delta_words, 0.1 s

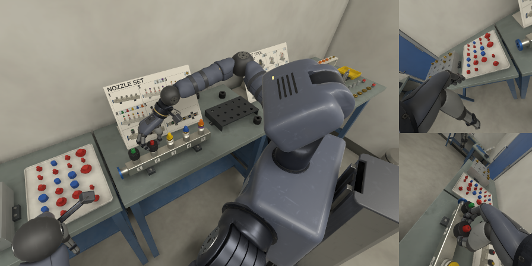R -187 636 583, 0 100 0, -88 0 -48, 33, tips 14 23 124, 24 70 125, 6 71 125, -10 41 57, -21 39 52. L -360 593 207, 0 100 0, 83 0 -56, 96, tips 15 12 123, 21 -106 124, 4 -106 125, -13 -107 122, -28 -104 102. Base. Camera 761, 1 70 71, 100 -1 0

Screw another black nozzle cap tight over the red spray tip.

R away 1 cw 18 close 15t502520495i499490498m500490497r500500500l500501499 L away 1 B500500500
